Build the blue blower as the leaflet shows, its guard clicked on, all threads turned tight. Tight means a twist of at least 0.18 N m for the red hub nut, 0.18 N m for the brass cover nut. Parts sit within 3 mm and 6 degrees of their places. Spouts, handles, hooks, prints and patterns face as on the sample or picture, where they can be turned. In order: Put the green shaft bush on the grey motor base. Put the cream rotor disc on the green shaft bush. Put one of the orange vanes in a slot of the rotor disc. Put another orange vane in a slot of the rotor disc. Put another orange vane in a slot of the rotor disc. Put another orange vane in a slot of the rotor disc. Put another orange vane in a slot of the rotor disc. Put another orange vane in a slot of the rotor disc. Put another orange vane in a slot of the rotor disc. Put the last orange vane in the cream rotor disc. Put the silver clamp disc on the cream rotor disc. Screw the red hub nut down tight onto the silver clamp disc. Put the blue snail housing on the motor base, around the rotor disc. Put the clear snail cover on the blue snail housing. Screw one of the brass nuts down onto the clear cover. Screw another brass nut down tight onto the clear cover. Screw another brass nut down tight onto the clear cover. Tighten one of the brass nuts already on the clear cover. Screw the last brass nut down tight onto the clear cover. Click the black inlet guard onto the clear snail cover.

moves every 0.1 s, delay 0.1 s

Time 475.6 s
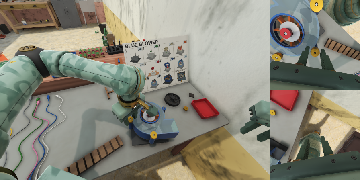C546 R598594285500600499585499447034e637541225 L496603305501600501435501424033e426545320 E515546

L500499499500446500500
L499499499500446500500
L499499500500446500500e500487500
L500499500500446499500
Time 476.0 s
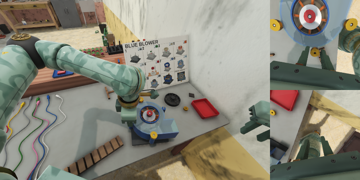C546 R598594285500600499585499447034e637542225 L496603304500600501512501401033e427537321 E515546

L500500500500446499500
L500499499500446500500
L500499499500447500500
L500500500500454500500
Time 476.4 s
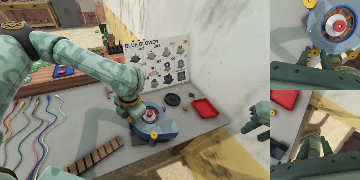C546 R598593285500600499585499447034e637541225 L496602304501600501581500441033e428530320 E515546

L500500500500463500500
L500499500500477500500
L500499499500491500467
hold
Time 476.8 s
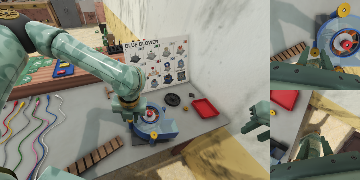C546 R598593285500600499585499447034e637541225 L496602304500600501600500492033e429525319 E515546

L499500500500504500500e497507501
L500500500500516500500e495510502
L500500500500529500500
L500500500499541500500
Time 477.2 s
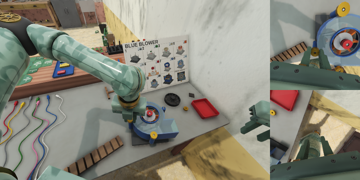C546 R598594285500600499585499447034e637541225 L496602304500600501599500484023e429527320 E515546

L500500500500551500500
L500500500500555500500
L500500500500555500500
L500500500500555500500
